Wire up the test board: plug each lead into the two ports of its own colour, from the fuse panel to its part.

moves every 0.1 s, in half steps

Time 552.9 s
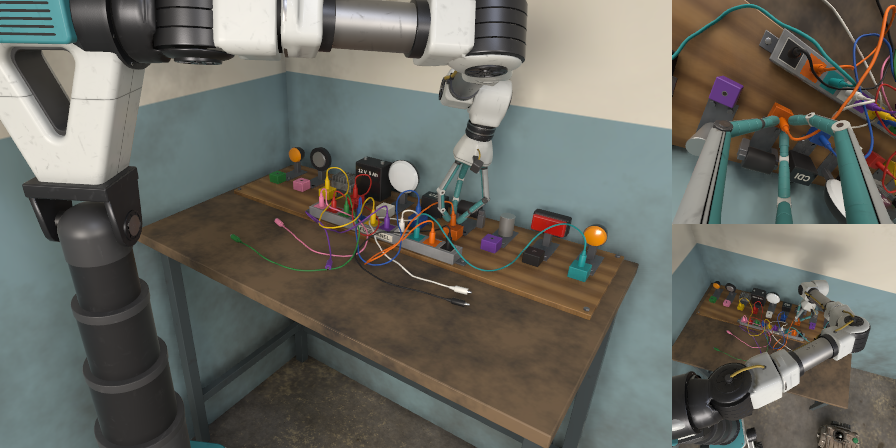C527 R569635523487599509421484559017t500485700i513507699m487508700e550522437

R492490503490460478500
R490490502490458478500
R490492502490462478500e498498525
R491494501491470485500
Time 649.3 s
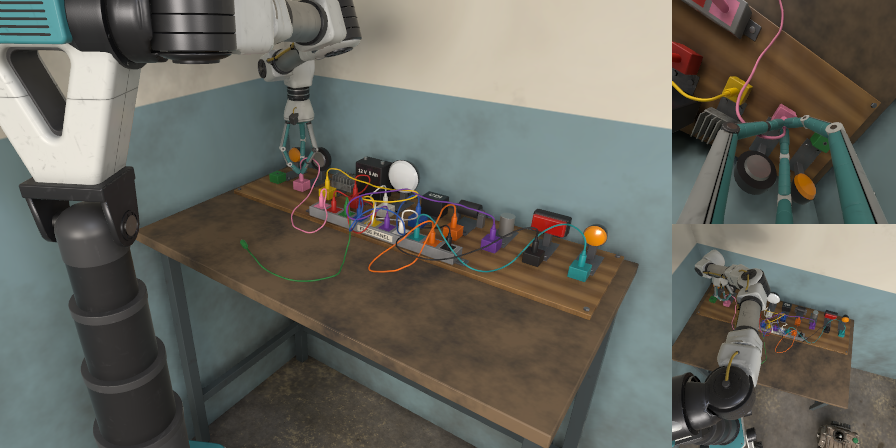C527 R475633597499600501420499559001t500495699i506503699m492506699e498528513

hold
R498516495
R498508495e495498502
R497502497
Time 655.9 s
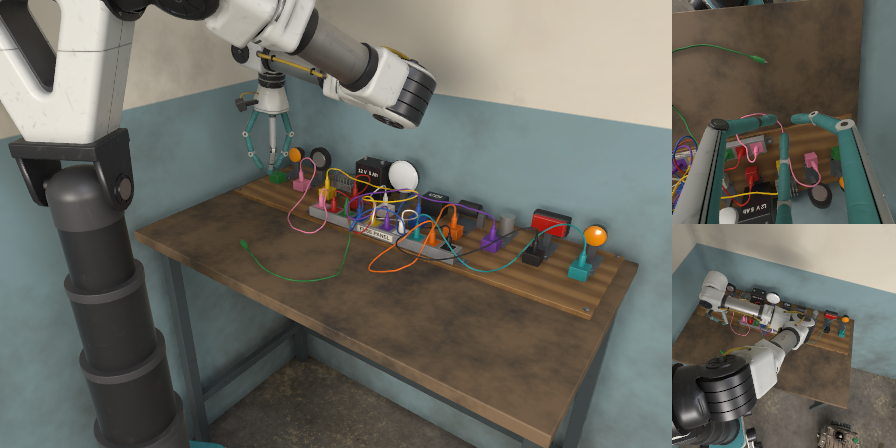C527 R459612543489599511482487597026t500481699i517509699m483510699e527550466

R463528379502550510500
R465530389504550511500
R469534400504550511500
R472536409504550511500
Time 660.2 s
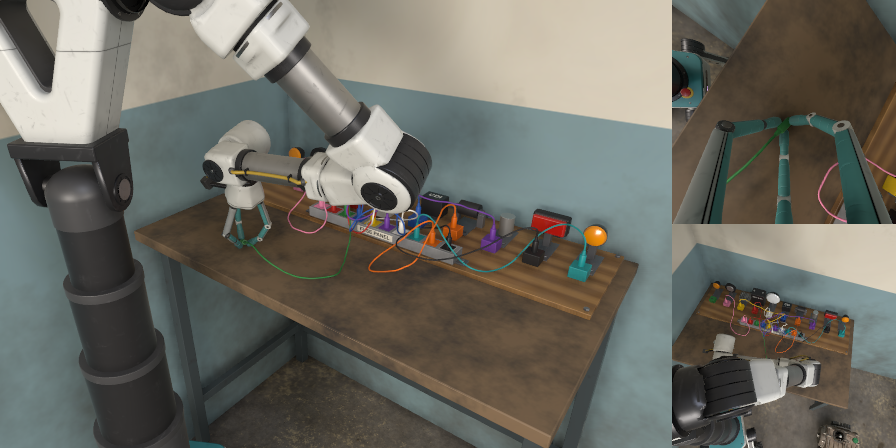C527 R445648519485593534558481579013t500489699i513508699m490506699e520571431

R500486496t500507497i489493496m510494496
R501466494t500508497i488493496m511494495
R501446492t500509497i487493496m513493495
R501432492t500507498i489494496m510494496
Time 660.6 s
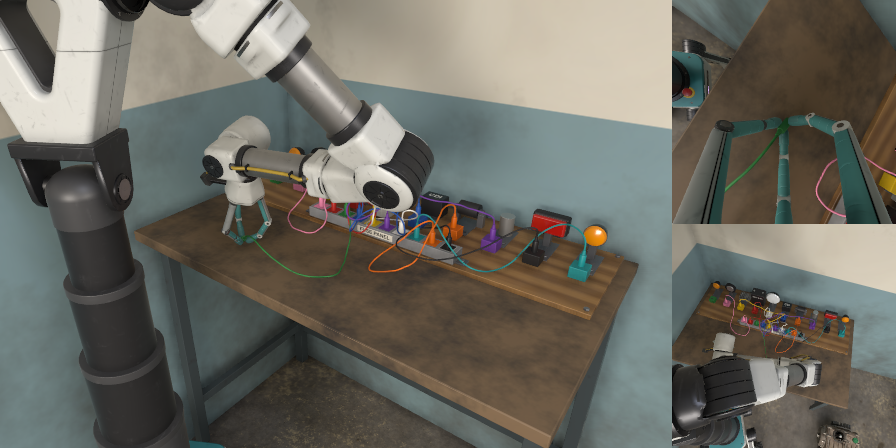C527 R445645518485593533558481579010t500490698i512507699m491505698e521570431

R501446494e522478505
R500466496
hold
hold
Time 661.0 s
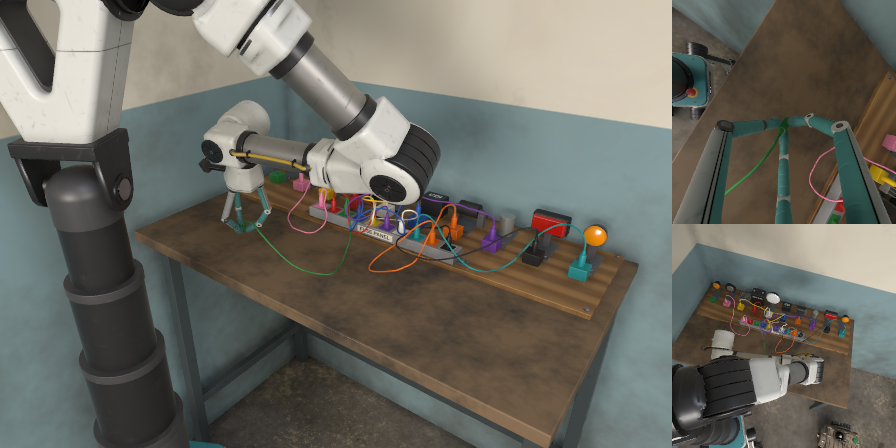C527 R446638518485593533558481579009t500490698i511506698m491505698e523567432

hold
hold
R495488511502490496500t500508497i488493495m512493495
R492476523502478490500t500514495i481489492m519489492
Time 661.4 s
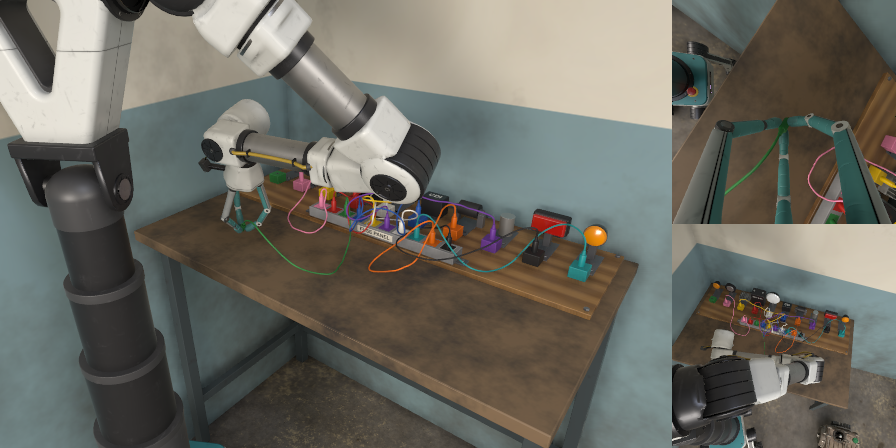C527 R446638518485593533558481579009t500490698i511506698m491505698e523567432

R491468535502466486500t500515494m520488491
R491466542503458482500i481489492
R494468545504456480500i481489491
R493470547504454480500t500514495
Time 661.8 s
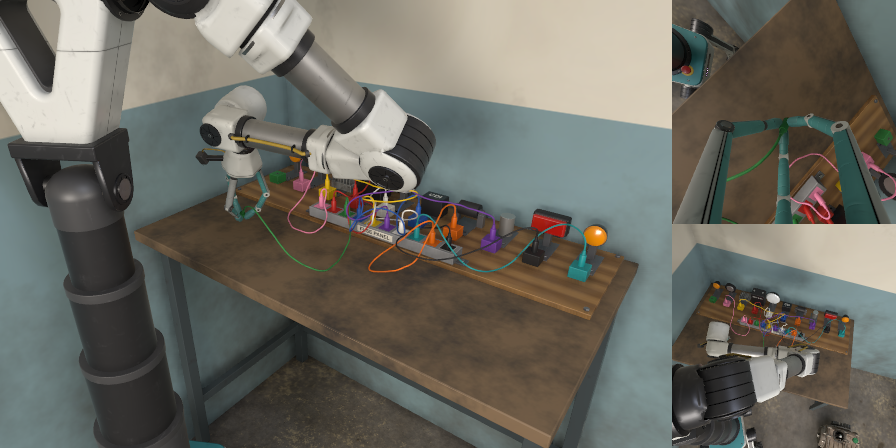C527 R445633525487594532536475590007t500491697i510506698m492504698e523566441

R495470552504454480500
R494472554504452480500
R494472559504452480500
R495472561504452480500
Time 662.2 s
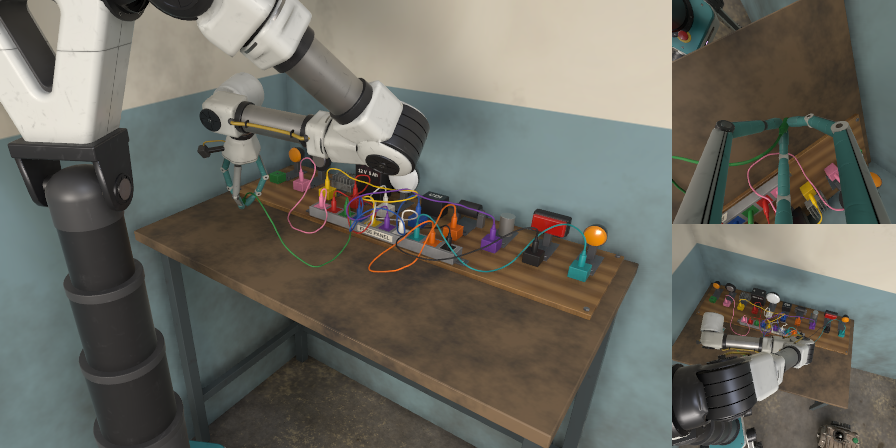C527 R444629533489594531509470595007t500491698i510506698m492504698e522564451

R496474564505454478500
R499476567505454478500e497472568
R499476569504454480500
R500476570504454480500
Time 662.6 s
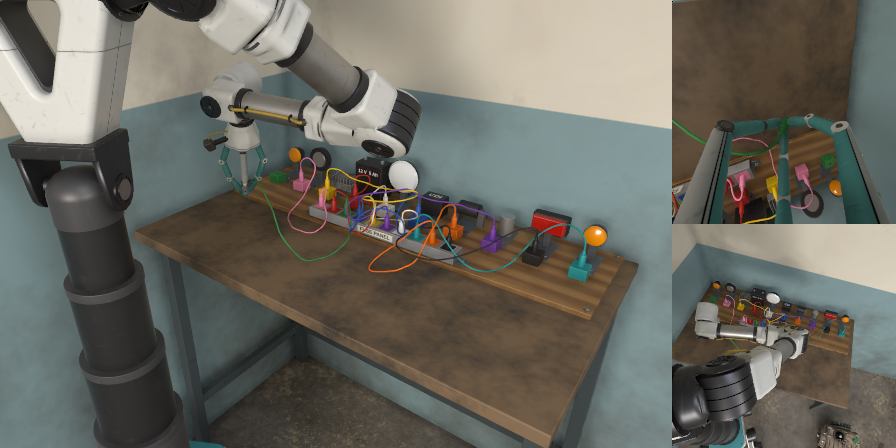C527 R444625544492595531481468593007t500491698i510506698m492504698e521561463

R500478572504454480500
R500478572505454478500
R503480573505454478500
R503482573505452478500
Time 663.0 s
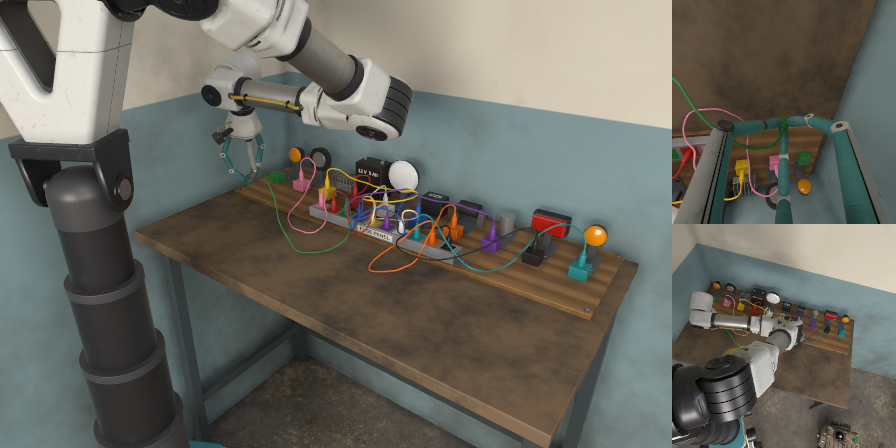C527 R445622556494595531455470584007t500491698i510506698m492504698e518557473

R505482574504452480500
R505484574504452480500
R505484574504454480500t500513495i481488491
R505486574504454480500
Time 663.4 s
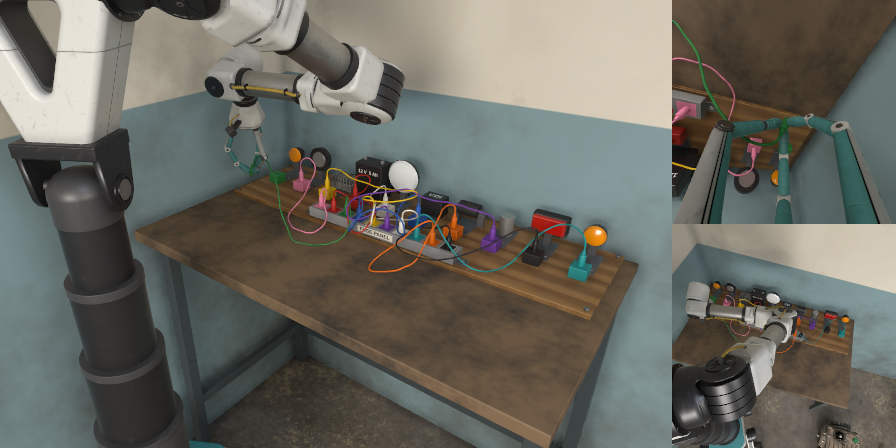C527 R446621566496595532435474571007t500491698i510506698m492504698e516552481

R506486572505454478500
R507488570505454478500
R509490569505454478500e484464541
R509492569504454480500t500515495i480488491m520489491
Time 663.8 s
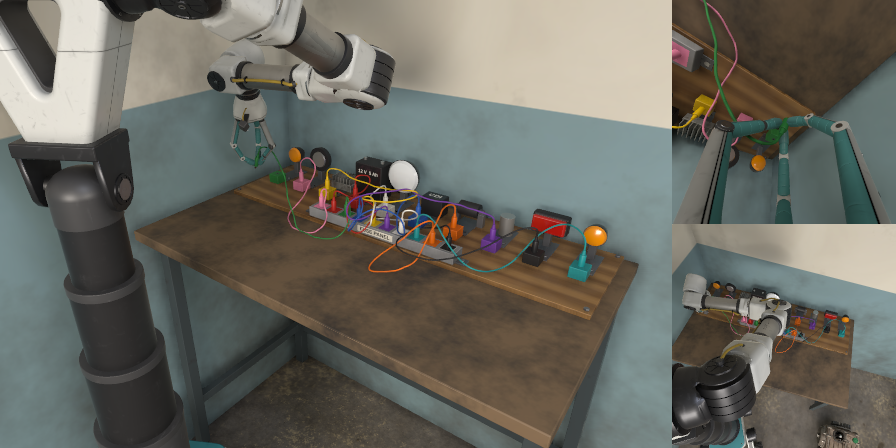C527 R448619579499594534415482549007t500491698i510506698m492504698e512547488

R509492569506454481500
R510494563506456481500
R507494544504466486500
hold
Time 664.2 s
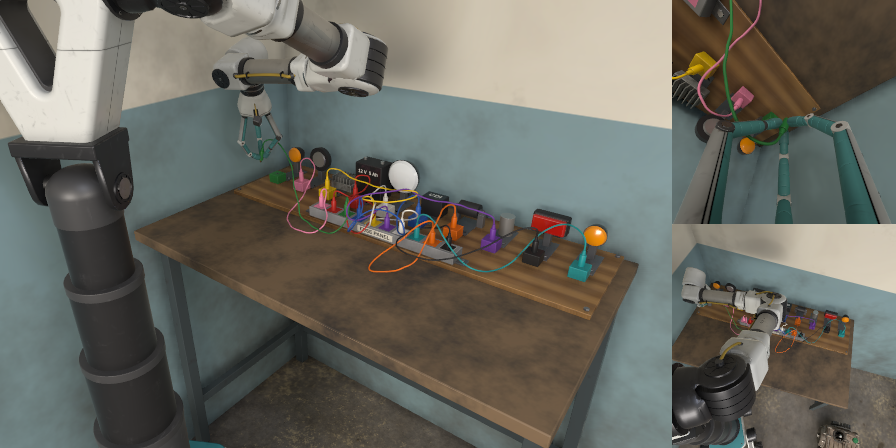C527 R450618589500593536405489528007t500491698i510506698m492504698e510543494

R501496509502492496500
hold
R496498498
hold
hold
